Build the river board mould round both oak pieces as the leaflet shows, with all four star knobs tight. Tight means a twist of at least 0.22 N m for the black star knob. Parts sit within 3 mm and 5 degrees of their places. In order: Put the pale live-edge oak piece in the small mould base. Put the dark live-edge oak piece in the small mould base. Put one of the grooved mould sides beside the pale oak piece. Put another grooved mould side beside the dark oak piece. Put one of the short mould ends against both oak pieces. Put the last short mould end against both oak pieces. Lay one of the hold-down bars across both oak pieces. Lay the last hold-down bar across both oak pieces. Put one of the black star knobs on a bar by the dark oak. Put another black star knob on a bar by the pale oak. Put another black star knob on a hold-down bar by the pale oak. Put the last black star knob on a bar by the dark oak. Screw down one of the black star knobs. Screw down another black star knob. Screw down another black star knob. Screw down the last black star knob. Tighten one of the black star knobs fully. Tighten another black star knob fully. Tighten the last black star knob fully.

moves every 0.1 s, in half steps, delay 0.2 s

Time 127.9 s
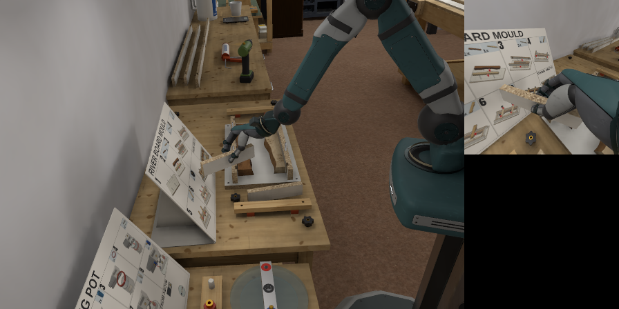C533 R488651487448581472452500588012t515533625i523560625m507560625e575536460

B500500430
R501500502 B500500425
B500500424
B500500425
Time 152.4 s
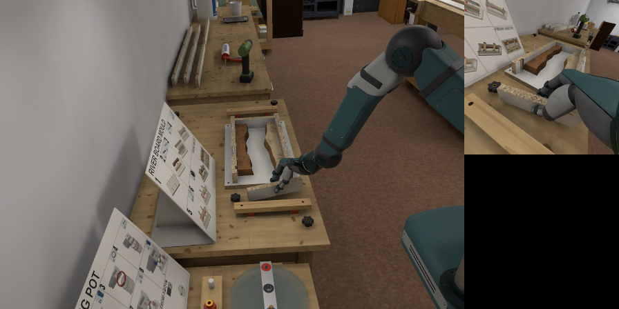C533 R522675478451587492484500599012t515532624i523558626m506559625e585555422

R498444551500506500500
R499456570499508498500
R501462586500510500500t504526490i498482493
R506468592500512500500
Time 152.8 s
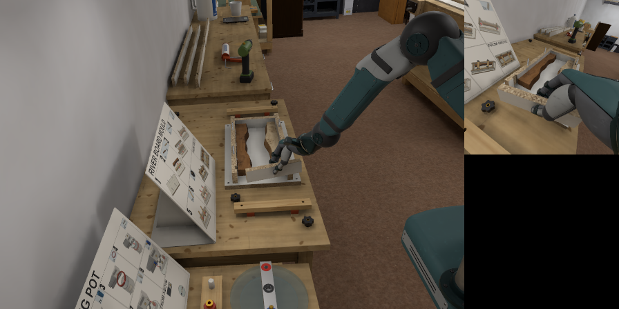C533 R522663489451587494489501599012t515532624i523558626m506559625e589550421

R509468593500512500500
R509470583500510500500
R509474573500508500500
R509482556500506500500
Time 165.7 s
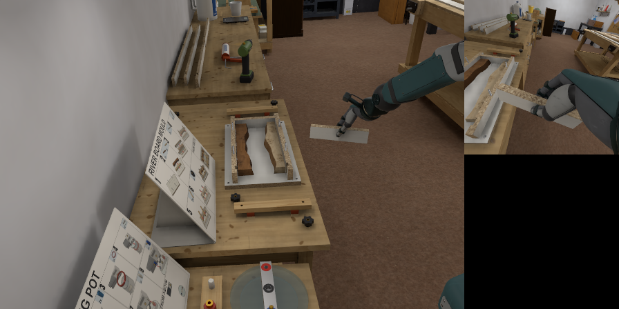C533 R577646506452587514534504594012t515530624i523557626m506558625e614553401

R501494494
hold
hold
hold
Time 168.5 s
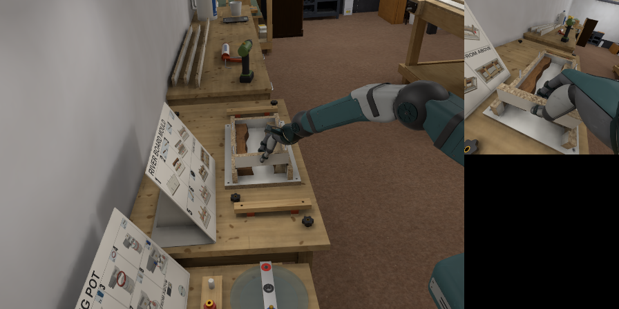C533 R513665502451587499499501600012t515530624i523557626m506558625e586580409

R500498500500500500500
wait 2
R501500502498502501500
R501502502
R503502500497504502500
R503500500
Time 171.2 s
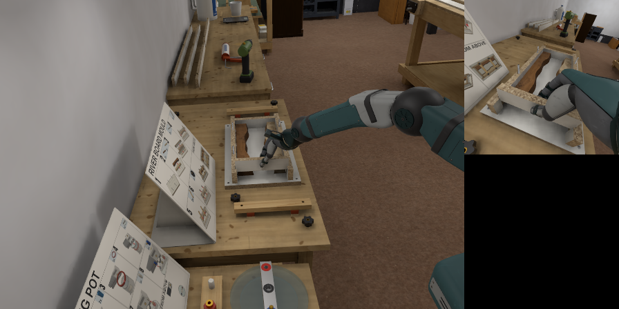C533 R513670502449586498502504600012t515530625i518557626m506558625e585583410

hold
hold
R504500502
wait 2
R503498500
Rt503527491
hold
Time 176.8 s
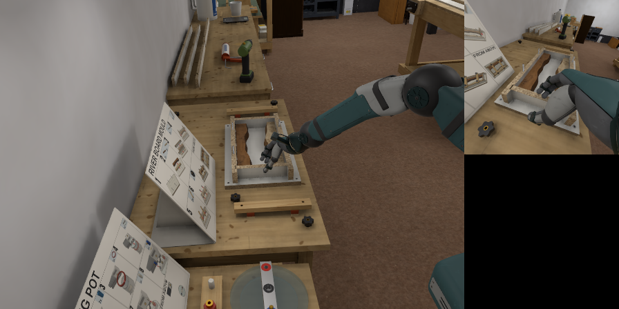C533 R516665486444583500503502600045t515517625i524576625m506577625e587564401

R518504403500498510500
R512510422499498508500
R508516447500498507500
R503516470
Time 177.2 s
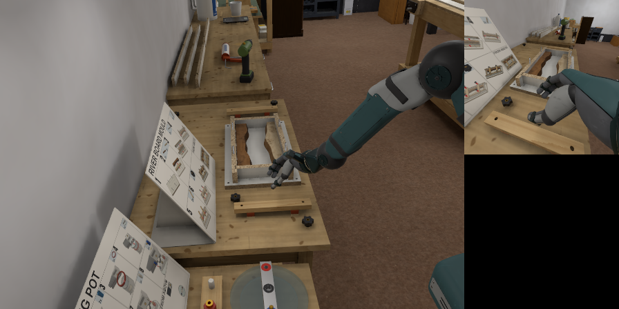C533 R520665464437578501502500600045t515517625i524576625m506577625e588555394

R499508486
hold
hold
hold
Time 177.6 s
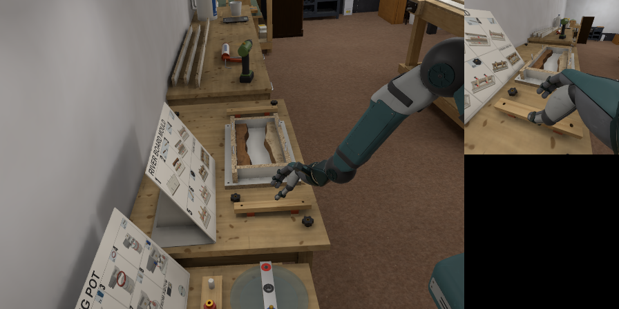C533 R521668459436576501501500600045t515517625i524576625m506577625e587555394

hold
hold
R498500501
hold
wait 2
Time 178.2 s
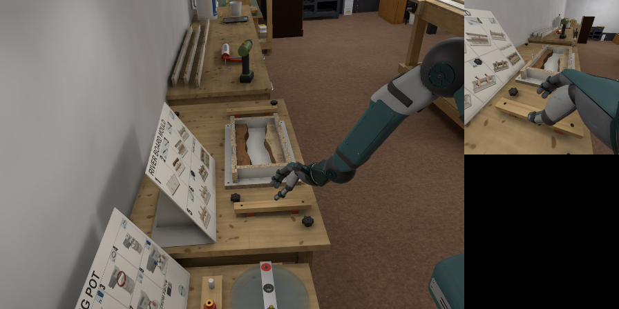C533 R520668459436576500501500600045t515517625i524576625m506577625e587555394

B502500502
B506500507
B508500509
hold
hold
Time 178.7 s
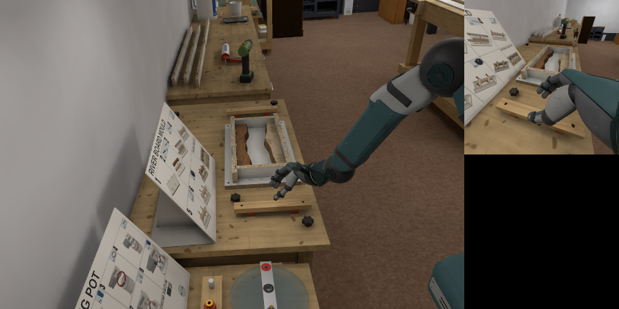C533 R519668459436576500500500600045t515517625i524576625m506577625e586555395

hold
R502510499
R502522499
R502524499
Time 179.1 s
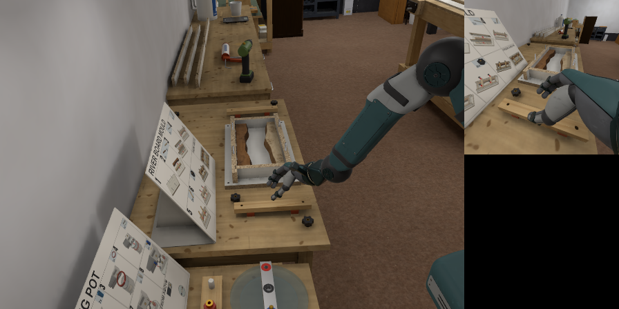C533 R518668459436576499499500600045t515517625i524576625m506577625e586556395

R500520497
R500512500
hold
hold
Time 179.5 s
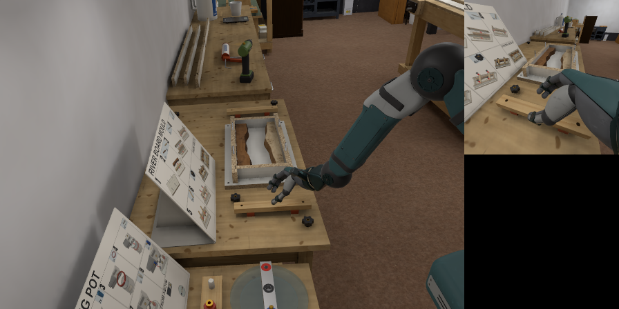C533 R518673459436576499499500600045t515517625i524576625m506577625e584558397

hold
R500514500
R500528503
R500534503
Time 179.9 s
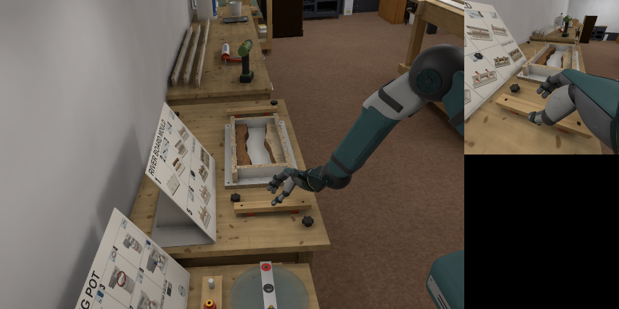C533 R518674459436576499499500600045t515517625i524576625m506577625e584559397

R500532500
R502528499
R502522499
R501512502
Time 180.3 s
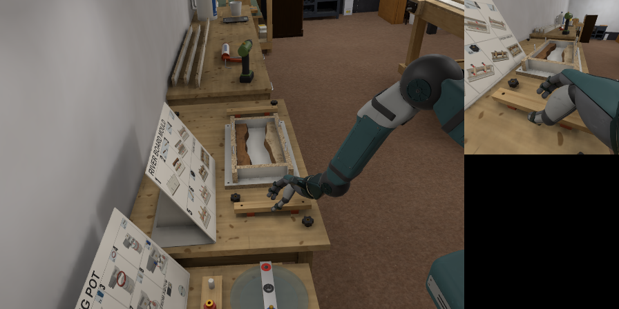C533 R518681459436577499499501600045t515517625i524576625m506577625e582564400

hold
hold
Rt500506500i500496500m500495500
hold
Rt500506500i500495500m500495500
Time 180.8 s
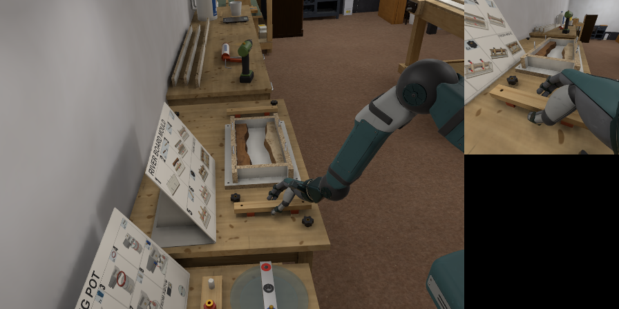C533 R518682459436576499499500600045t515517625i524576625m506577625e582566400

Rt500505500i500496500m500495500
Rt500505500i500496500m500495500
Ri500496500m500495500
Rt500499500i500496501m500499500
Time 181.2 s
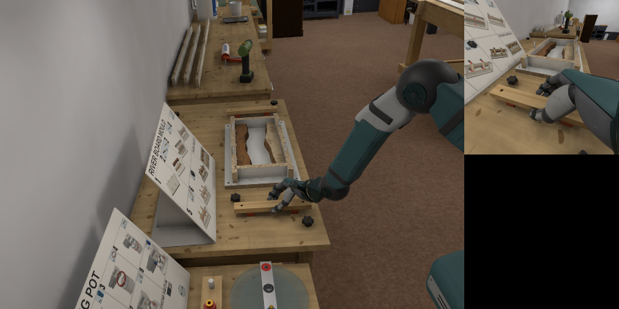C533 R518682459436576499499500600031t515524625i524571625m506570625e582566400

Rt500505499i499499500m500497499
Rt501516496i499495498m500493497
Rt502526492i498491497m500489496
Rt503527491i499489497m500487495
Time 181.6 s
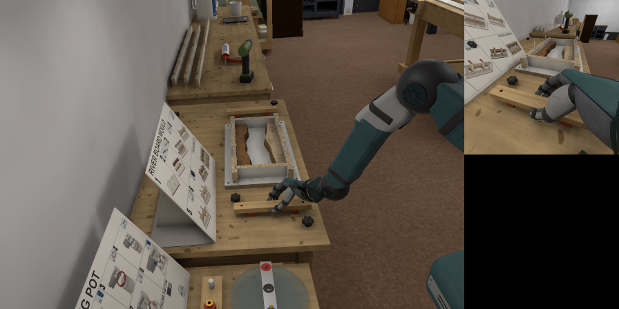C533 R518682459436576499499500600029t515524625i524569626m506569626e582566400

Ri499488497
hold
Rm499486495
hold
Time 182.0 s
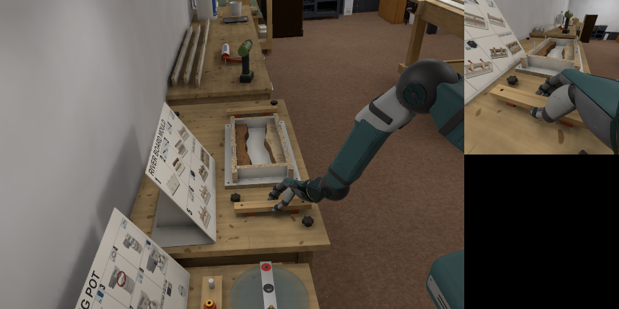C533 R518682459436576499499500600026t515527624i524568625m507568625e582566400

R500496500
R498484501
R498466501
R492444503
R488426507500498500500
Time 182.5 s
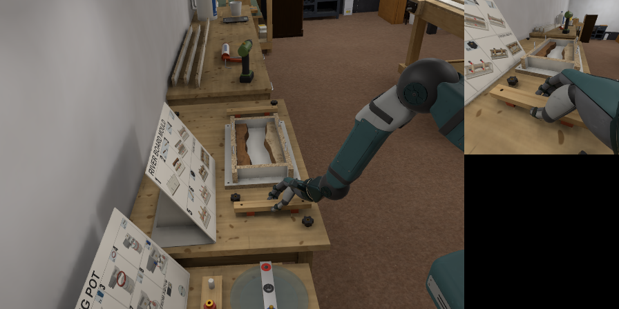C533 R518680459436576499499500600026t515527624i524568625m507568625e582563399

R484416509499498498500
R481414511
R479420513500498500500
R482432509
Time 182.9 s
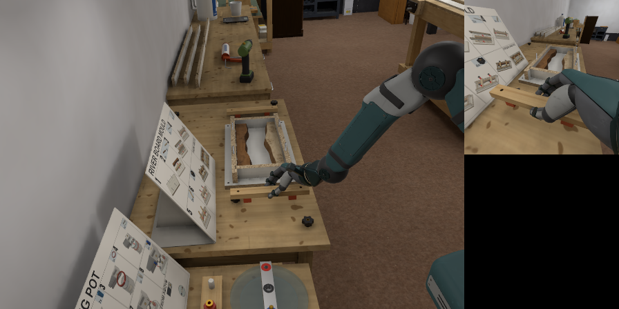C533 R515664461436577499499501600026t515527624i524568625m507568625e587553394

R486450508
R489464506
R494480502
hold
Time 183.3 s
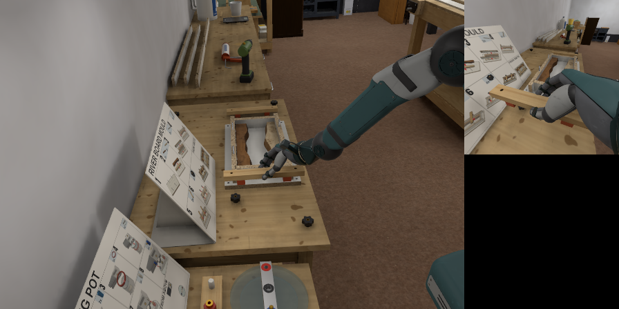C533 R512652463436577498498501600026t515527624i524568625m507568625e589548390

R500500500
hold
B501500500
B508500500
B519500499
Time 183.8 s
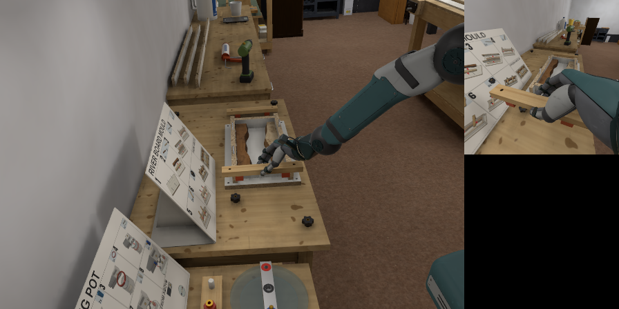C533 R511650463436577498498501600026t515527624i524568625m507568625e589548390

B533500499
B545500499
B555500498
B560500497
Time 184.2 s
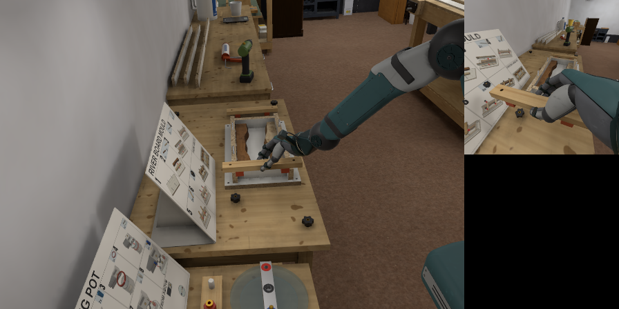C533 R512650473436577498498501600026t515527624i524568625m507568625e589548403

B563500497
B562500497
B558500497
B550500497
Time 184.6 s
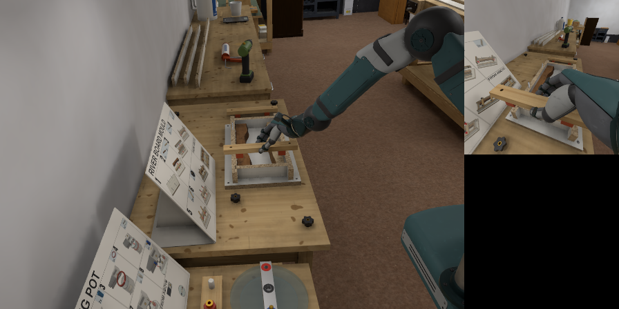C533 R512650500436577499499501600026t515527624i524568625m507568625e589548430

B540500498
B528500499
B514500499
hold
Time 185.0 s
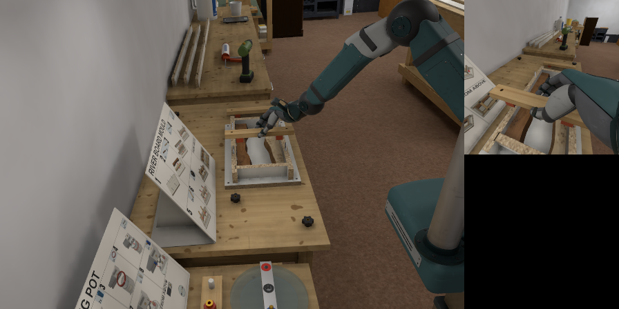C533 R513650521436577499499501600026t515527624i524568625m507568625e590548448

hold
hold
hold
hold
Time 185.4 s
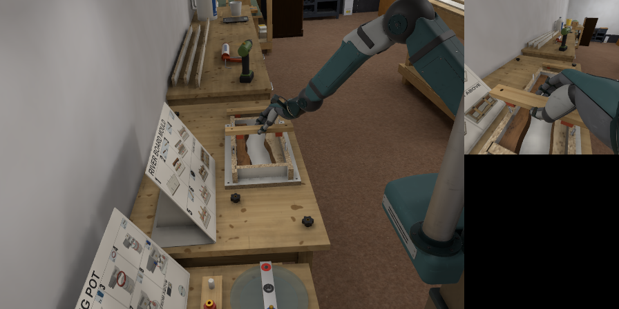C533 R513650523436577499500501600026t515527624i524568625m507568625e590548449

hold
hold
hold
R500512500
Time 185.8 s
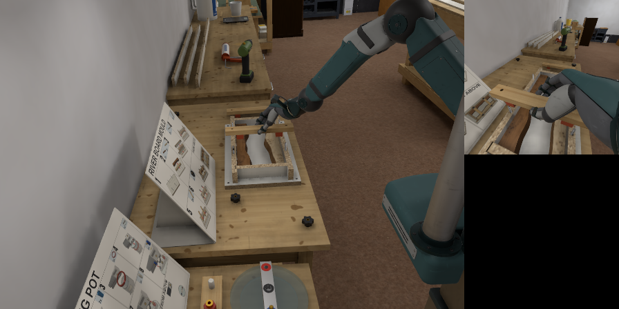C533 R513650523436577499500501600026t515527624i524568625m507568625e590548449

R500526500501500502500
R500538500
R500544500503500500500
R502538499
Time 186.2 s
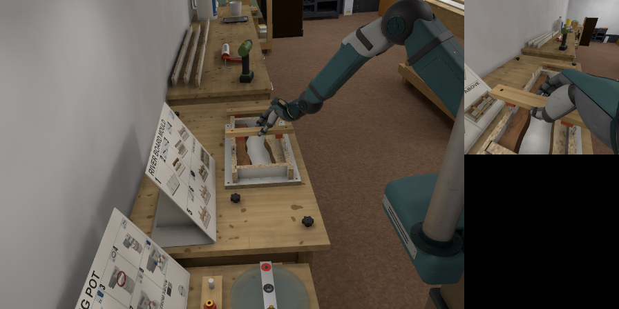C533 R513654523435576500500500600026t515527624i524568625m507568625e588551450

R502528499501500502500
R500514500
hold
hold
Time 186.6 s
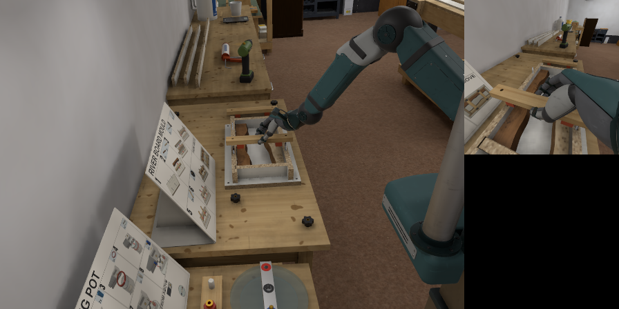C533 R513661523435576500500499600026t515527624i524568625m507568625e586555453

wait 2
R502502499499500498500
R502504499
R500506500499500498500
R500508500
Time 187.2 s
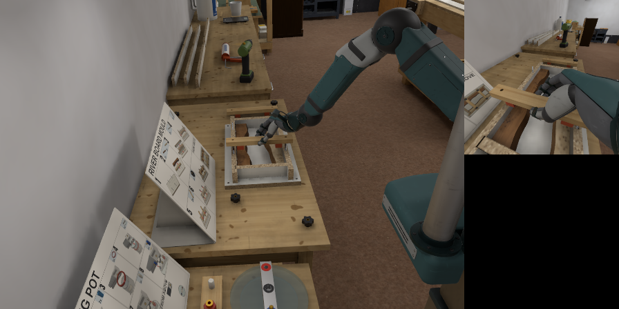C533 R513662523435576500499500600026t515527624i524568625m507568625e586555453

R500510500
R500510500
R500508500
R502506499
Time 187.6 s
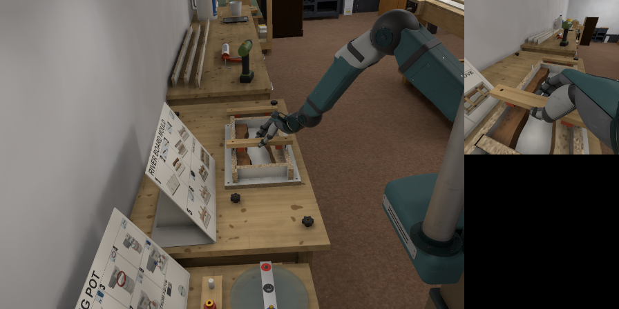C533 R513664523436577500499500600026t515527624i524568625m507568625e585556454

hold
hold
hold
R500502500
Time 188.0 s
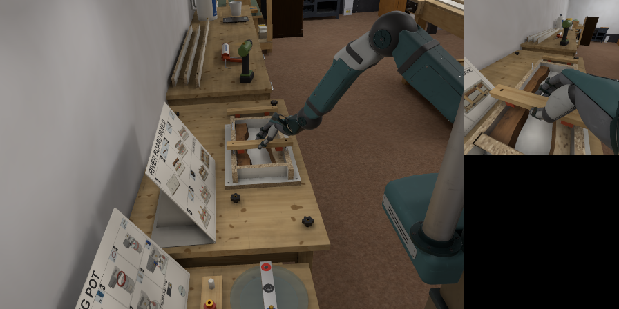C533 R513665523436577500499500600026t515527624i524568625m507568625e585557454

R500506500
R500508500
R500508500
R500510500
R500510500
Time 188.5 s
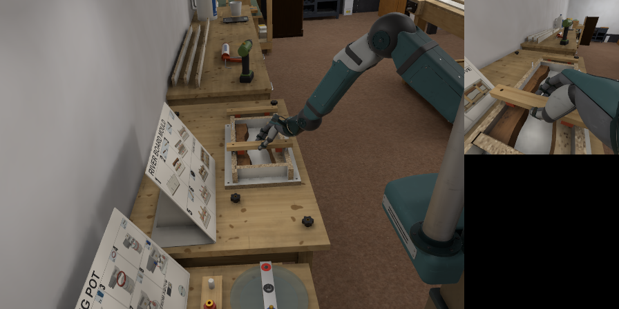C533 R513666523436577500499500600026t515527624i524568625m507568625e585558454

R500510500
R500510500
R502510499
R502510499
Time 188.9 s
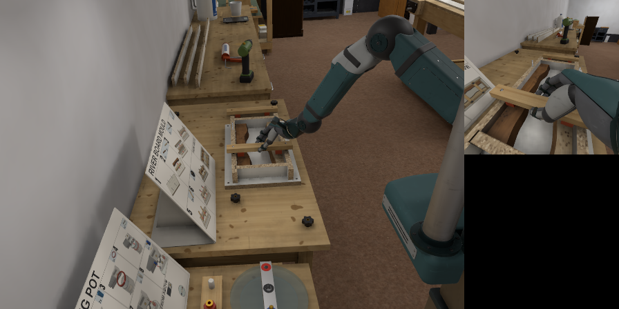C533 R513669523436577499499500600026t515527624i524568625m507568625e584559455

R501510502
R501508502
R500508500
hold
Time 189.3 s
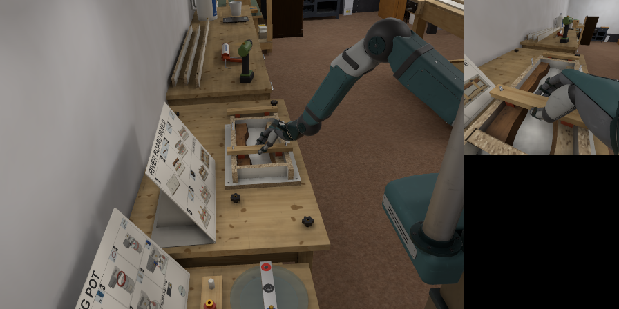C533 R513671523436577500499500600026t515527624i524568625m507568625e583561456

hold
Rt501519495i499491498m499490497
Rt500507498i500497499m500496499
Rt500499500i500501500m500501500
Rt500497500i500503500m500503500
Rt500495500i500505500m500505500
Rt500491500i500508500m500508500
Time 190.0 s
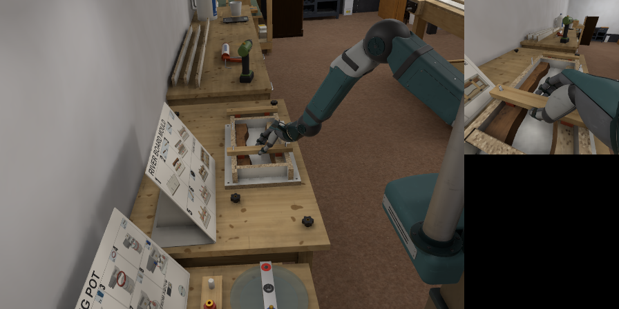C533 R513671523436577500499500600030t515525624i524570625m507570626e583561456

Rt500493500i500506500m500505500
Rt500496500i499502500
R500496500
R498484501
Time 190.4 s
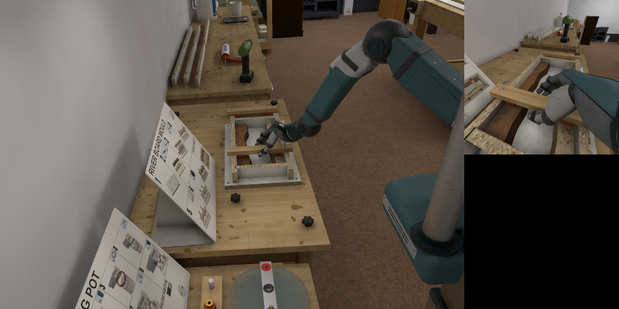C533 R513672523436577500499500600044t515518624i524577625m507576626e583561456

R495470506500498497500t500499500i500501500
R483466515i500501500
R471468524499496496500
R457474536500494493500
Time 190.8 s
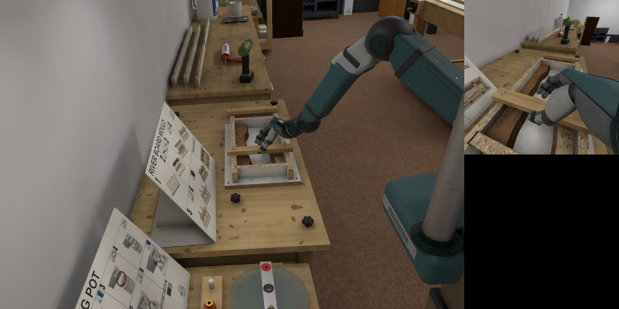C533 R512667524437577499498500600045t515517624i524577625m507576626e584559455

R447480546501492492500
R441488551501492492500
R441494551501492492500
R452498543501494492500
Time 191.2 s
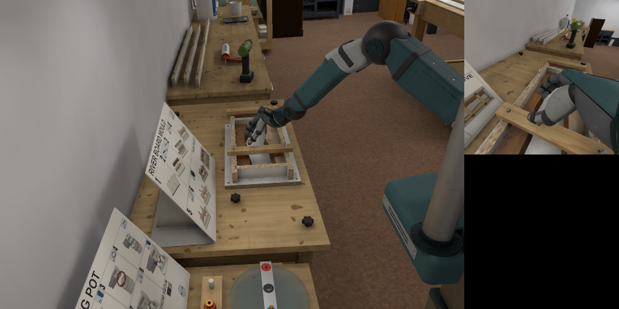C533 R501662533442581496493500600045t515517624i524577625m507576626e581565457

R468498531501496494500
R485498516
hold
hold
